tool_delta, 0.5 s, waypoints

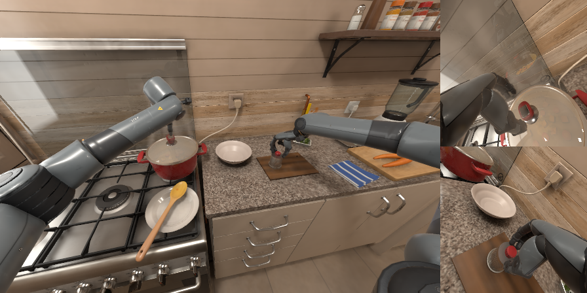R 287 426 578, 0 100 0, -59 0 81, 35, tips 17 21 123, 26 73 125, 6 73 124, -13 40 66. L -228 294 586, -6 99 11, 44 12 -89, 62, tips 17 -7 124, 27 -86 125, 6 -86 125, -16 -86 121. Base. Head -15 34. Camera 521, 0 56 83, 100 0 0

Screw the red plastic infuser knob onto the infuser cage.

R501503498500500405501t500500500i500500500r500500500 L500500500500500500501t500500500i500500500m500500500r500500500 B500500500 E500500
